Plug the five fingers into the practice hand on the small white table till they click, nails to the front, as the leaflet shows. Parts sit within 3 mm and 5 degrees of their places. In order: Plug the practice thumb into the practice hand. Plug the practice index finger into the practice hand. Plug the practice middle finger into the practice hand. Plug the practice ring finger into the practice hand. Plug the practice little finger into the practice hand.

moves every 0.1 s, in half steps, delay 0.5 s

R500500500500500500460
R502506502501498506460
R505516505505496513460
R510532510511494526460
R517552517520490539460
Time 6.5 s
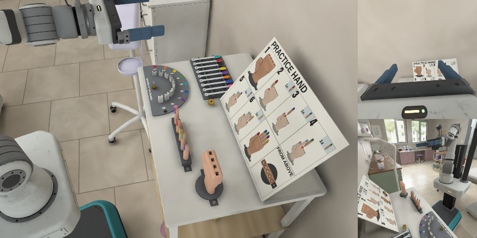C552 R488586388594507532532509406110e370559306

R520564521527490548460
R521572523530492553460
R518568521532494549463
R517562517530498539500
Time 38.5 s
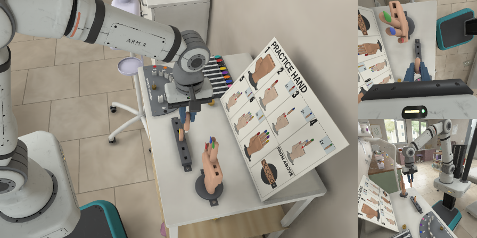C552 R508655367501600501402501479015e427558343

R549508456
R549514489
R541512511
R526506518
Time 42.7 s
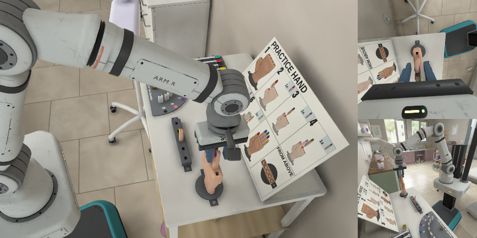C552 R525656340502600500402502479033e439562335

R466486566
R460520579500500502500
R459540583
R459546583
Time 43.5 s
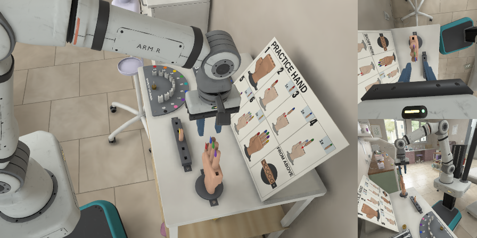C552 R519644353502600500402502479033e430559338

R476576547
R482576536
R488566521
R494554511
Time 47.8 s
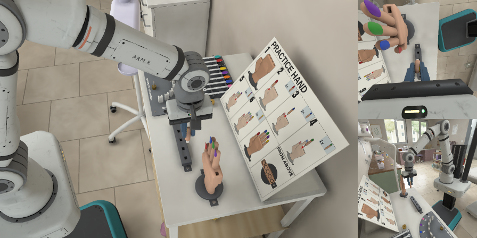C552 R509664363501600501402501479013e431559341

R547508459
R549512489
R541512511
R528508517500500498500
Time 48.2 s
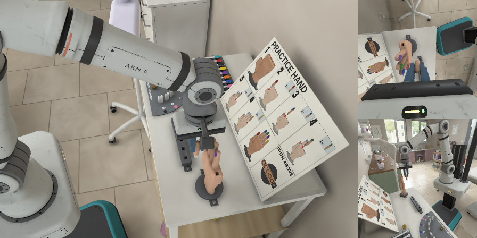C552 R514653343502600501402502479013e428558335

R517504513
hold
R500500502
hold
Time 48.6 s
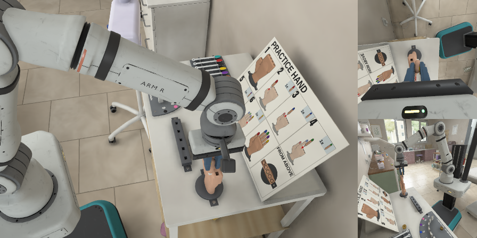C552 R521653333501600501402501479013e436561332

hold
R500508500
R500514500
R500516500
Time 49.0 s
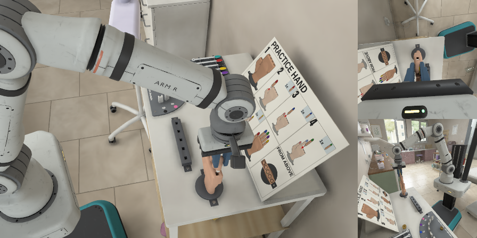C552 R527655335502600500402502479013e439562333

R500516500
R500516500
R500518500
R500522500
R500522500
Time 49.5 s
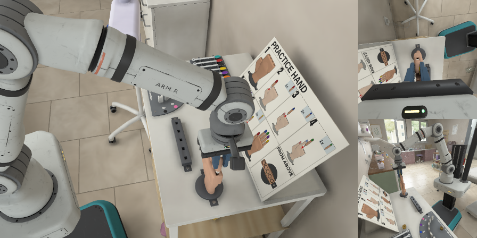C552 R527657336502600500402502479013e440562333

R500520500
R500522500
R500518500
R500512500
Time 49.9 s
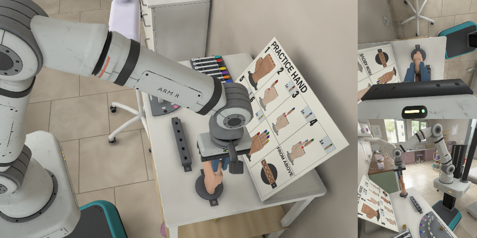C552 R527661336502600500402502479013e441563333

R500502500
R500496500
R500494500
hold
hold
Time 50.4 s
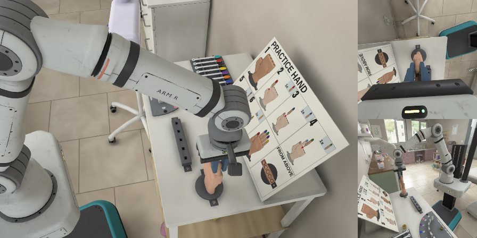C552 R527661335503600501402503479013e442563333

R500494500500500500519
hold
hold
R500494500
hold
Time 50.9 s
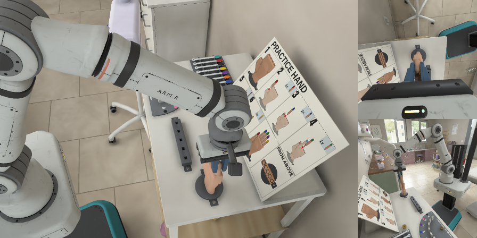C552 R527661335502600501402502479013e441563333

hold
R500494500500500500540
R500482500500500500540
R500460500500500500540
R500434500500500500540
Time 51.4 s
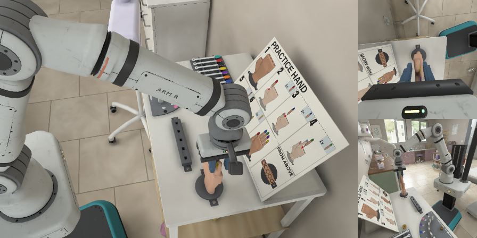C552 R527660335503600501402503479032e441563333

R500416500499500492540
R502408500499500476540
R482420499502500465533
R445446498503500461500
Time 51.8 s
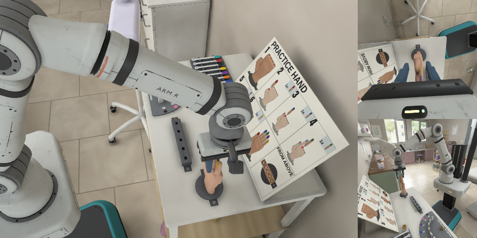C552 R527659335502600501402503479050e440563333

R420472499501500461500
R412486498501500461500
R420494497501500461500
R432498496501500461500
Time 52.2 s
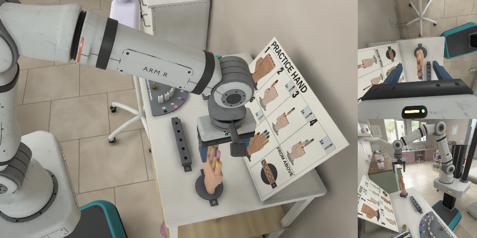C552 R527642335511599500403511479086e431559333

R449498499501500463500
R469496500501500463500
R486496499501500471500
R496498499501500486500
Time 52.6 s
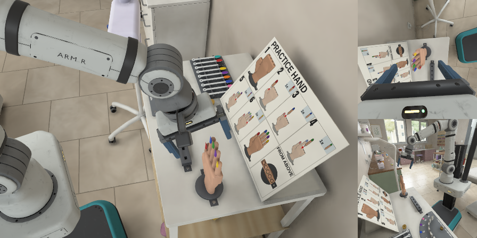C552 R512634335539592501410539480110e401552332

hold
hold
hold
hold
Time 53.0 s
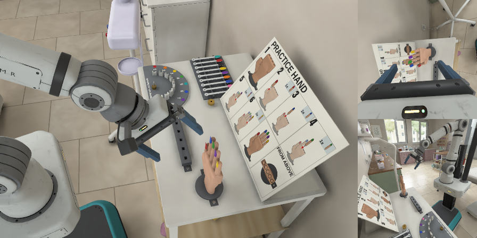C552 R501634335564577502425563480110e378554331

hold
hold
hold
hold
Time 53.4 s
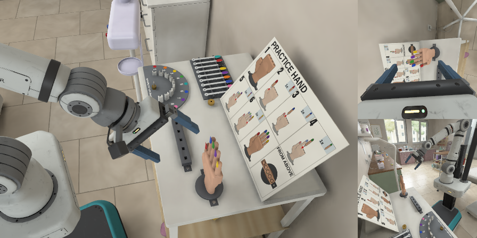C552 R500634335569572502429568481110e375554331

hold
hold
hold
hold
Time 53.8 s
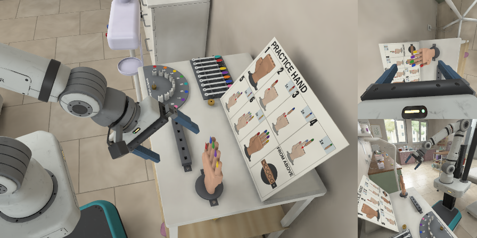C552 R500634335569572502429568480110e375554331

hold
hold
hold
hold
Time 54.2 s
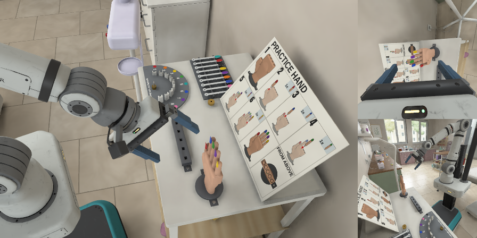C552 R500634335569572502429568480110e375554331

done
